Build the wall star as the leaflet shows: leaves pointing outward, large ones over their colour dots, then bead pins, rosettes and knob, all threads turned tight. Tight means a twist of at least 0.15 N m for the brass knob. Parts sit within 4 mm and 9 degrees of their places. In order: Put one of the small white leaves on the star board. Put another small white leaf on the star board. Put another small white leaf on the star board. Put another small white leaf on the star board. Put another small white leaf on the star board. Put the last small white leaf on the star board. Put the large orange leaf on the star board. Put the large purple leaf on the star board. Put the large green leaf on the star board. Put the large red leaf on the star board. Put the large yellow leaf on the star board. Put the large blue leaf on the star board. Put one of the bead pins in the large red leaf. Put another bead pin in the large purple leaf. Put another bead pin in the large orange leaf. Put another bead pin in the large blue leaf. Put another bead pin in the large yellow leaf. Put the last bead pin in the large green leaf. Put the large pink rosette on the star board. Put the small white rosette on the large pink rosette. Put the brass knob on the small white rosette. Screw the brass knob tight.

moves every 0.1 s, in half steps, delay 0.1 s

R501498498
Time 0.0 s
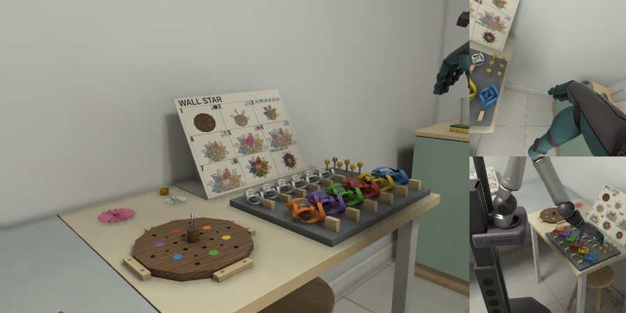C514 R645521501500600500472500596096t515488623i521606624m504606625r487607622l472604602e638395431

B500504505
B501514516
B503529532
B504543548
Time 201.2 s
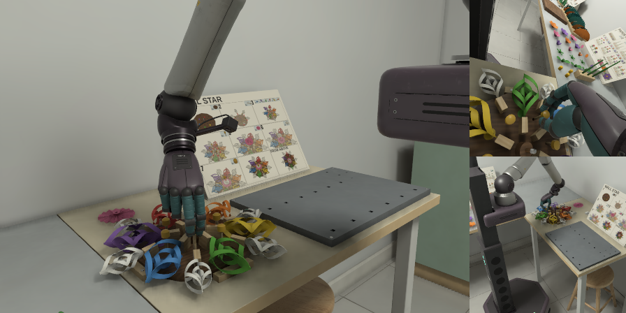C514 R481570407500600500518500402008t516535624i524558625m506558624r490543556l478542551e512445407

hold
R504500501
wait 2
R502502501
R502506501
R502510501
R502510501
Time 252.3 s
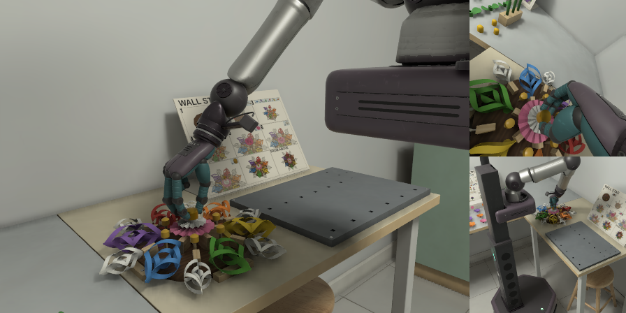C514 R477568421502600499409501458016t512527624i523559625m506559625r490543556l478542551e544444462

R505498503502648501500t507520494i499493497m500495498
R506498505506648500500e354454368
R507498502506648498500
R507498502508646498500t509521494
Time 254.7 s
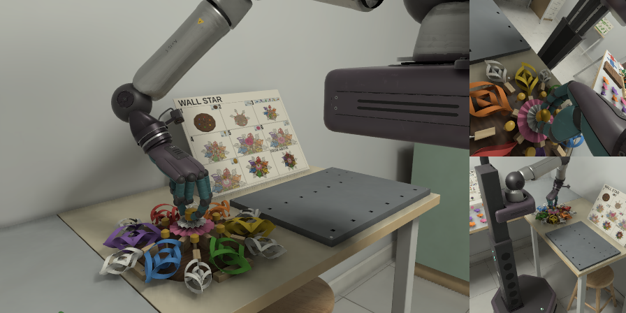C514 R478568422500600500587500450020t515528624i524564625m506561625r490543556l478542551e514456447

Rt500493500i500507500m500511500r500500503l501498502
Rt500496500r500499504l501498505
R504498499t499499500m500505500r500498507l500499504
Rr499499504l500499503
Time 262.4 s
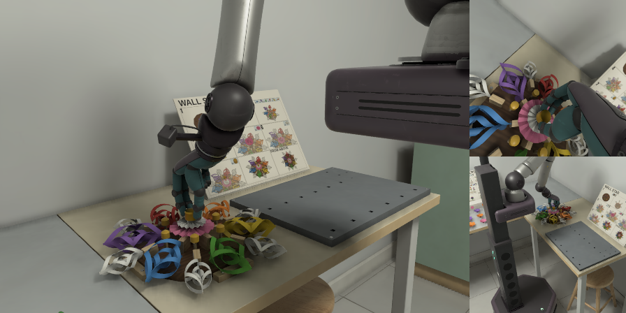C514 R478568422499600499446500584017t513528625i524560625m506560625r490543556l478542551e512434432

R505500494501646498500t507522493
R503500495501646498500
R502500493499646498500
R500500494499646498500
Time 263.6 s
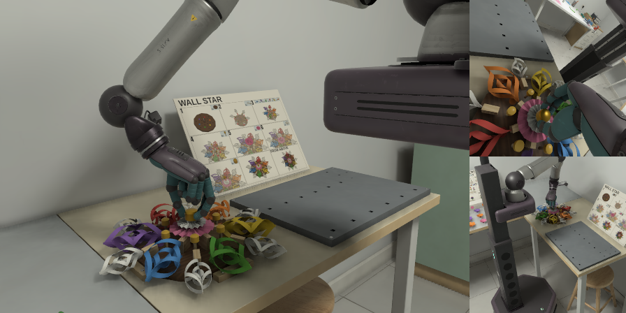C514 R478568421500600501598500482017t516529624i524562625m506560625r490543556l478542551e508454440

R501500502498562501500t501507498i499496499m500497499
Rt501499500i500501500m500501500
Rt501497500i500503500m500503500
R502500499t501496500i500505500m500504500
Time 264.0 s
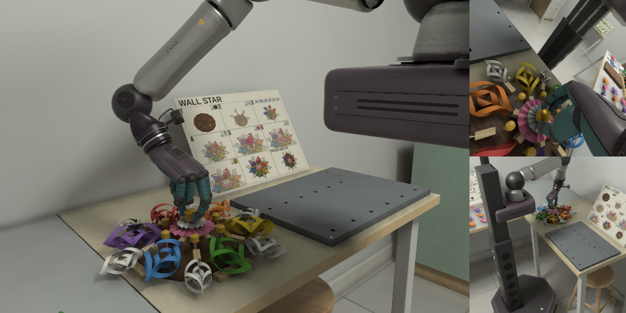C514 R478568422500600500587500450020t516528624i524563625m506561626r490543556l478542551e515457448

Rt501493500i500508500m500510500r500499504l500499503
Rt499496500
Ri500503500m501505500r500498507l501498506
Rt499501500l501499503
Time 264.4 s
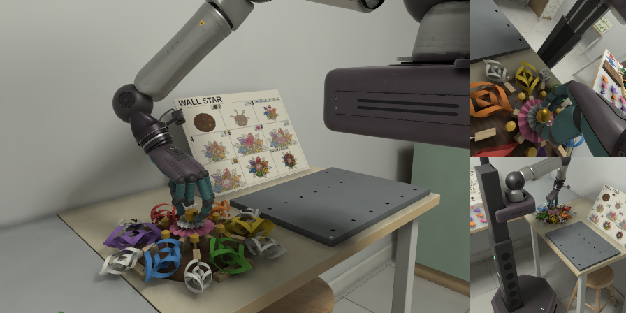C514 R478568422500600500586500450034t516522624i524571625m506571626r490542559l478541554e515457448

Rr500500503l500500503
Rr500500502l500500502
Rr500500502
Rr500500502
R502498499500488500500r500500502l501500501
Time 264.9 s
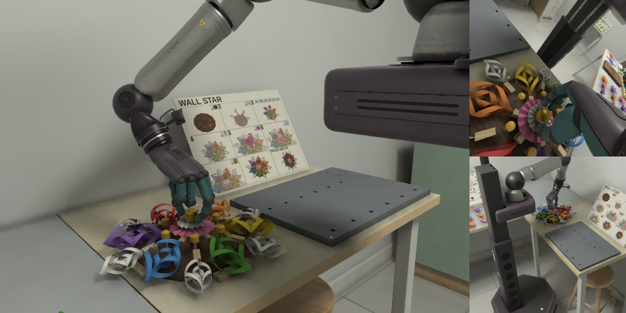C514 R478568422500600500586500450033t515523624i524571625m507571625r490541565l478540558e515457448

R502498501500468500500
R502498499500434500500
R504498499500402500500l500499501
R504498499500376500500
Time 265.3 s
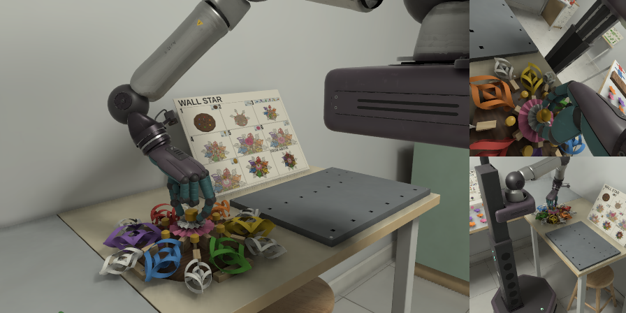C514 R478568422500600500595500467033t515523624i524571625m507571625r490541566l479540559e513457446

R504498499500360500500
R502498501502352499500
R502498499502348499500
R502498499502348499500
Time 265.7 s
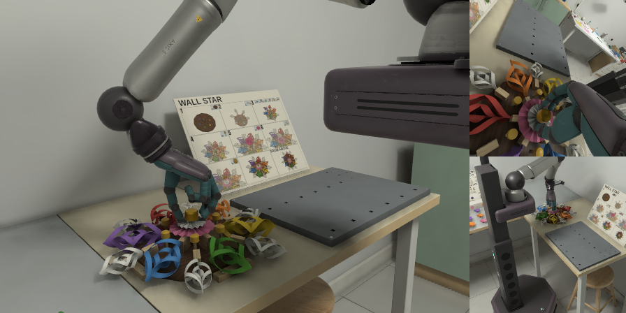C514 R478568422500600499592501538033t515523624i524571625m507571625r490541566l478539560e507454438

R502496499500348500500
R502496499500348500500
R504496499500346500500
R504498499500346500500
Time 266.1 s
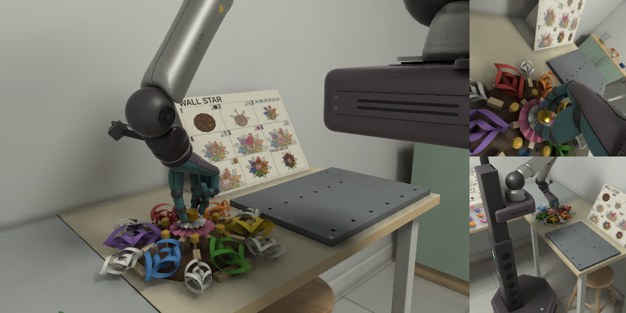C514 R478568422500600500536500593033t515523624i524571625m507571625r490541566l478539560e506446432

R503498497500346500500
R505498496500348500500e537458520
R505498496500348500500
R507498496500348500500
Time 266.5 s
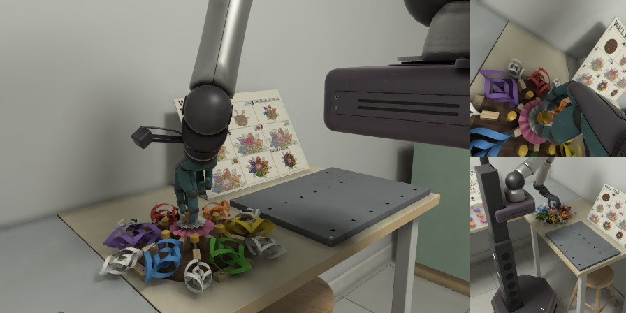C514 R477568422501600500456500590033t515523624i524571625m507571625r490541566l478539560e509438431

R507498496498348501500e585484581
R507498496498346501500
R510498497498346501500
R510498499499346502500
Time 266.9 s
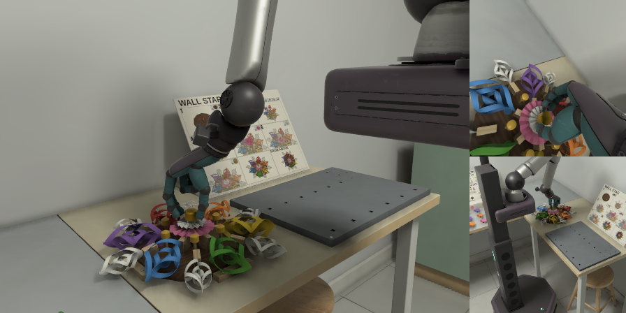C514 R477568421501600500405501530033t515523624i524571625m507571625r490541566l478539560e520434441

R511500501498346501500
R511500507501350502500e688636646
R509500516502352501500
R504496522503354503500
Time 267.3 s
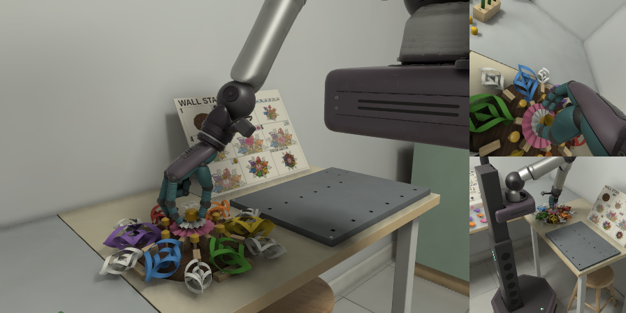C514 R478569419501600500418501442033t516523624i524571625m507571625r490541566l478539560e548449465

R501494518501352502500
R502494512498350501500
R502496506496350499500
R502496501496348499500
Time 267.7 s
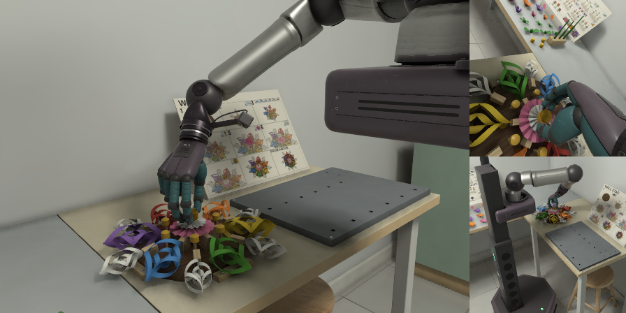C514 R478568422500600502474502404033t515523624i524571625m507571625r490541566l478539560e554467471

R502496499496348499500
R501496498498348499500e373520446
R501496498499348498500
R501496498499350496500
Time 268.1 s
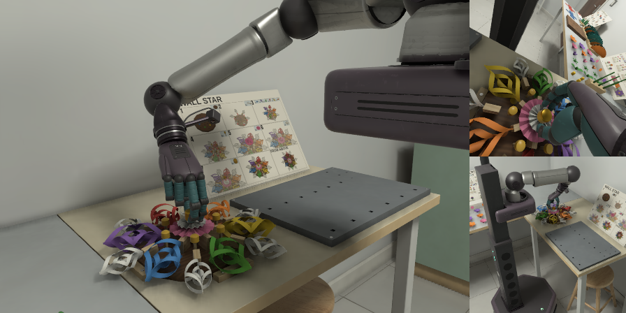C514 R478568422498600500552501414033t515523624i524571625m507571625r490541566l478539560e538474466

R501496498501354496500t500502500i500498500m500497500e399490434
R501496498501374498500t500505500i500495500m500494500
R501496498501400498500
R502496499501434498500t499504500i500495500m500494500
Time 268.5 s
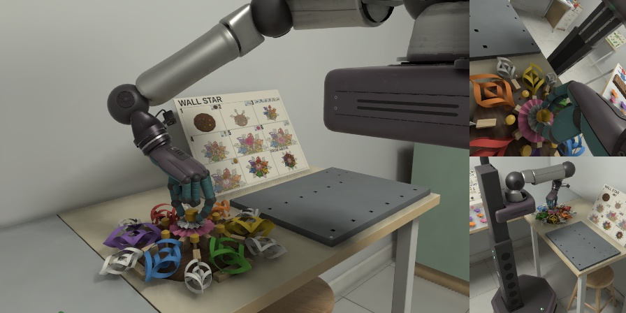C514 R478568422499600500596501472026t516526624i524567625m507567626r490541566l478539560e522473456

Rt499504500i500495500m500494500
Rt500504500i500495500m500494500
Rt500502499i499499499m500499499
Rt501509497i499496498m499496497r500500498l501501498
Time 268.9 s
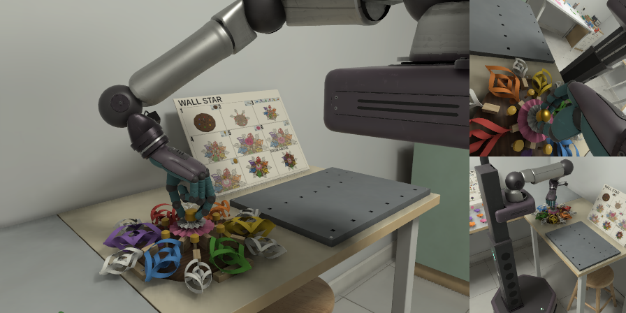C514 R478568422500600500600500493020t515528625i524563626m507562626r490541566l478539560e518472453

Rt501517495i498493498m499492496r500500497
Rt502520494i498491497m499490496l501500497
R502498499500512500500t501514496i499492498m500493497r500500497l501500497
R502498499500530500500t501512497i499493498m500494498r500500497e517514514
